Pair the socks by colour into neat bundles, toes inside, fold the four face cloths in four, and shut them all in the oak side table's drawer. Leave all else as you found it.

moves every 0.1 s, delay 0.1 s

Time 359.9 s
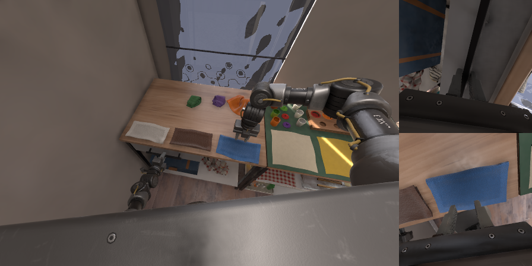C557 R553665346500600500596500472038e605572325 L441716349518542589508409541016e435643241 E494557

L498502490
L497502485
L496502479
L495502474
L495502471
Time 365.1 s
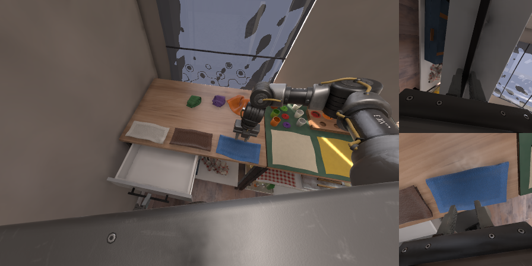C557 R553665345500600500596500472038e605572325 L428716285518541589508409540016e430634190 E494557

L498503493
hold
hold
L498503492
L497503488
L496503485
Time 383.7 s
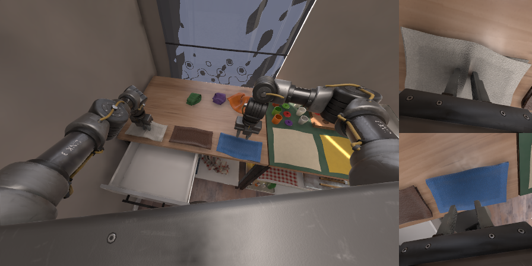C557 R553659346500600500596500472038e606577323 L417684376500600500598500479024e426587319 E494557

hold
hold
hold
L501501500500500500494
hold
hold
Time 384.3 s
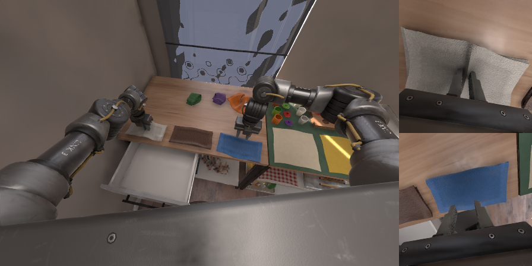C557 R553659346500600500596500472038e606577323 L417684376500600500598500479014e426587319 E494557

hold
L500500499500501500493
L500501499500501500493
L500501500
hold
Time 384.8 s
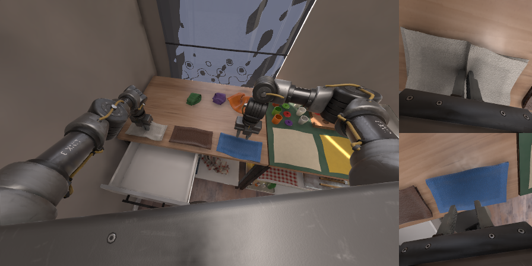C557 R553659346500600500596500472038e606577323 L417684376500600500598500478006e426587319 E494557

hold
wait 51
L500497500
L500493500
L500488500
L500485499
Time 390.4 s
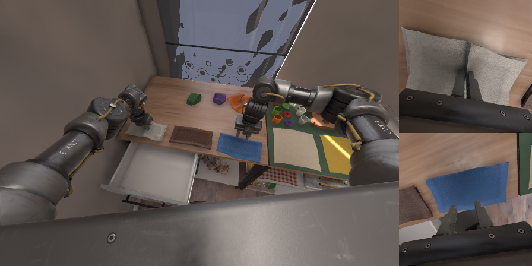C557 R553659346500600500596500472038e606577323 L417683376500600500598500478006e424584320 E494557

L500482499
L500482500
L500485500500500499500
L500489500
hold
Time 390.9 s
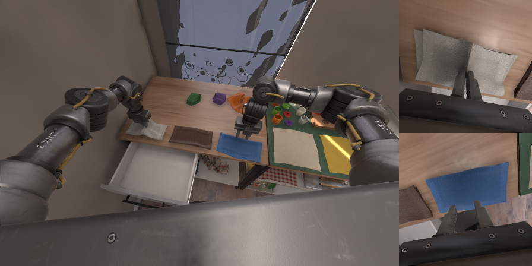C557 R553659346500600500596500472038e606577323 L417675376500600500598500478006e415576321 E494557

hold
hold
hold
hold
L500503499
L500506499
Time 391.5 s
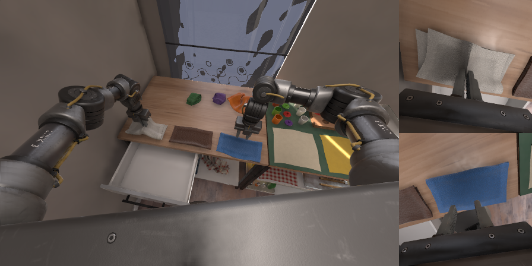C557 R553659346500600500596500472038e606577323 L417674376500600500598500478006e415576321 E494557

L500511499
L500515500
L500517500
L500516500500500501500
L500513500
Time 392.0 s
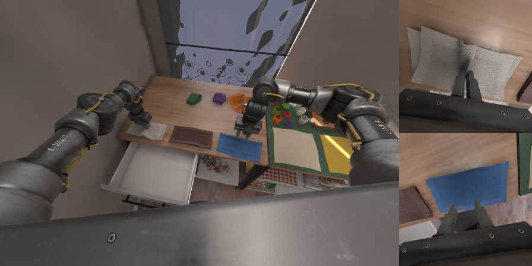C557 R553659346500600500596500472038e606577323 L417681376500600500598500479006e424584320 E494557

L500509500
L500505500
hold
hold
hold
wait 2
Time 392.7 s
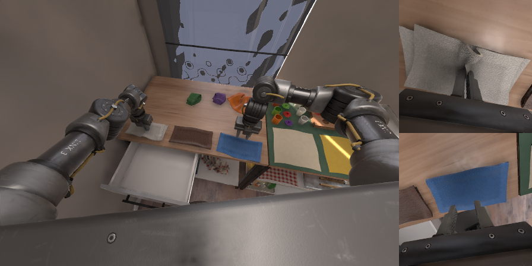C557 R553659346500600500596500472038e606577323 L417684376500600500598500479006e426587319 E494557

hold
L500500500500500500514
hold
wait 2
L500500500500500500509
hold
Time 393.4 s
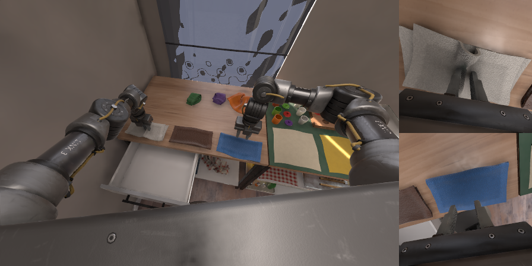C557 R553659346500600500596500472038e606577323 L417684376500600500598500479026e426587319 E494557

L500500500500500500509
hold
L500500500500500500509
hold
L500500499500500500509
